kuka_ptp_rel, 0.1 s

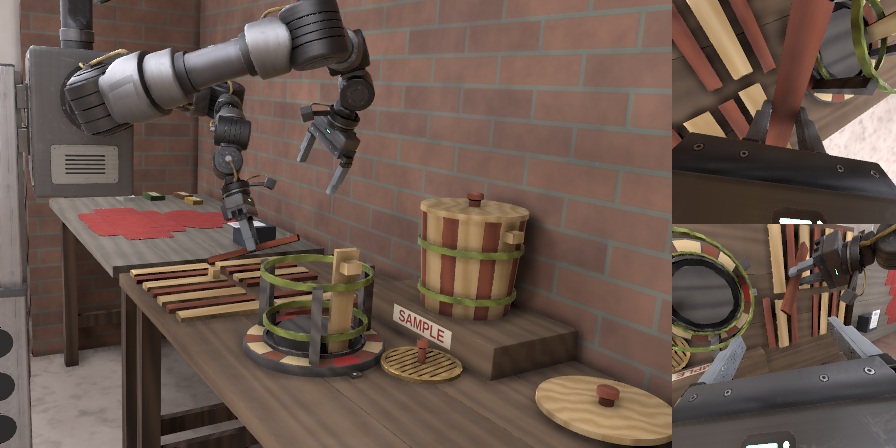R joints 114 35 -108 97 -61 40 145, 521 -168 1140, -17 45 -88, -23 85 47, 110. L joints 91 11 -109 119 -52 -26 -20, 429 -27 946, 21 -40 -89, -53 -81 24, 32. Torso joints 792. Base. Camera -69 -1456 1311, 44 88 -20, 90 -44 6

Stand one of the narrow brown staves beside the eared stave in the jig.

R: PTP_REL {A1 -1.75, A2 -1.94, A3 1.84, A4 -1.89, A5 1.47, A6 0.69, A7 0.54}
L: PTP_REL {A1 -0.47, A2 5.19, A3 1.25, A4 1.09, A5 4.49, A6 0.57, A7 -12.03}
L: GRIP(0.0)
